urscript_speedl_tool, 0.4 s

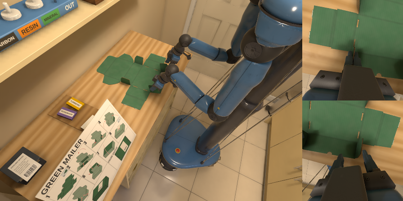R 188 795 862, -30 95 5, -1 -6 100, 60. L 84 839 682, -39 91 15, 36 0 93, 6. Base. Camera 889, 7 82 57, 100 -9 0

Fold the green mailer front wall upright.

speedl(in_tool([0.032, -0.052, 0.006, 0.16, -0.16, -0.90]), a=5) # right
rq_move(91) # right
speedl(in_tool([0.042, -0.001, 0.017, 0.01, -0.89, 0.01]), a=5) # left
rq_move(254) # left
set_base([0.000, 0.000, 0.000])
